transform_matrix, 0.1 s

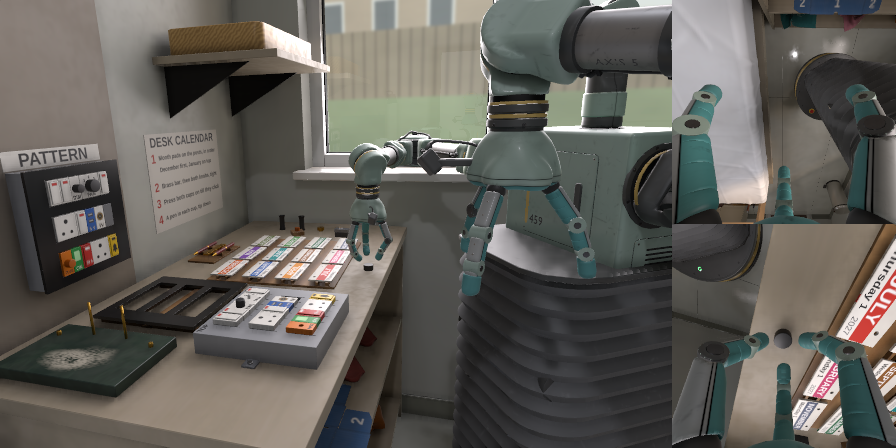R 318 -395 44, 1 0 -100, 75 -66 1, 40, tips 0 -28 147, 24 14 147, -25 14 146. L 360 220 228, 0 0 -100, 0 -100 0, 142, tips 0 82 147, 71 -41 147, -71 -41 147. Base. Camera 666 627 398, -24 -94 -24, -97 26 -3
right matrix: 0.662 0.749 0.006 0.318 0.749 -0.662 -0.001 -0.395 0.003 0.005 -1.000 0.044; gripper: 0.040; thumb: 0.000 -0.028 0.147; index: 0.024 0.014 0.147; middle: -0.025 0.014 0.146
left matrix: 1.000 0.001 -0.002 0.360 0.001 -1.000 0.002 0.220 -0.002 -0.002 -1.000 0.228; gripper: 0.142; thumb: 0.000 0.082 0.147; index: 0.071 -0.041 0.147; middle: -0.071 -0.041 0.147
base: 0.000 0.000 0.000

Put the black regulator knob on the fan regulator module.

right matrix: 0.662 0.749 0.004 0.317 0.749 -0.662 -0.002 -0.396 0.001 0.005 -1.000 0.041; middle: -0.024 0.014 0.147
